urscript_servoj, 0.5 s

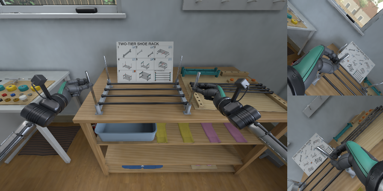R joints 21 48 -15 112 12 -32 123, 633 -244 168, 69 69 -21, 70 -71 -3, 6, tips 16 34 124, 25 55 126, 7 55 126, -10 43 56, -22 42 51. L joints 19 45 -9 114 16 -32 115, 629 249 193, 70 -69 -18, -71 -71 -1, 7, tips 15 -35 124, 24 -57 125, 6 -56 126, -10 -43 56, -22 -42 51. Torso joints 208. Base. Head 0 27. Camera 166 0 471, 80 0 -60, 0 -100 0
servoj([0.3688, 0.8442, -0.2635, 1.9622, 0.2095, -0.5560, 2.1436]) # right
rq_move(239) # right
set_thumb([0.016, 0.034, 0.124]) # right
set_index([0.025, 0.055, 0.126]) # right
set_middle([0.007, 0.055, 0.126]) # right
set_ring([-0.010, 0.043, 0.056]) # right
set_little([-0.022, 0.042, 0.051]) # right
servoj([0.3321, 0.7811, -0.1589, 1.9949, 0.2749, -0.5613, 2.0059]) # left
rq_move(238) # left
set_thumb([0.015, -0.035, 0.124]) # left
set_index([0.024, -0.057, 0.125]) # left
set_middle([0.006, -0.056, 0.126]) # left
set_ring([-0.010, -0.043, 0.056]) # left
set_little([-0.022, -0.042, 0.051]) # left
set_torso([0.208])
set_base([0.000, 0.000, 0.0000])
set_head([0.0014, 0.4711])

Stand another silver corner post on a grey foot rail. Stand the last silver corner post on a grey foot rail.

servoj([0.3664, 0.8342, -0.2693, 1.9501, 0.2051, -0.5505, 2.1389]) # right
rq_move(255) # right
set_thumb([0.018, 0.052, 0.117]) # right
set_index([0.022, 0.046, 0.123]) # right
set_middle([0.006, 0.047, 0.121]) # right
set_ring([-0.010, 0.042, 0.056]) # right
servoj([0.3215, 0.7773, -0.1480, 2.0114, 0.2605, -0.5613, 2.0038]) # left
rq_move(255) # left
set_thumb([0.015, -0.054, 0.117]) # left
set_index([0.022, -0.049, 0.122]) # left
set_middle([0.006, -0.047, 0.122]) # left
set_ring([-0.010, -0.042, 0.056]) # left
set_little([-0.021, -0.041, 0.051]) # left
